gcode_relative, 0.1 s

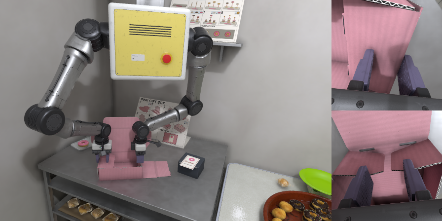R 84 23 80, 2 1 -100, -100 1 -2, 48. L 87 219 81, 0 1 -100, 2 100 1, 39. Base. Camera -911 87 722, 92 -18 -34, -17 -98 5

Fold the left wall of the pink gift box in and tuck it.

T1 G91 G1 X0.0 Y0.0 Z0.0 A0.0 B0.0 C0.0 S50.4
T2 G91 G1 X0.0 Y0.0 Z0.0 A0.0 B0.0 C0.0 S37.8
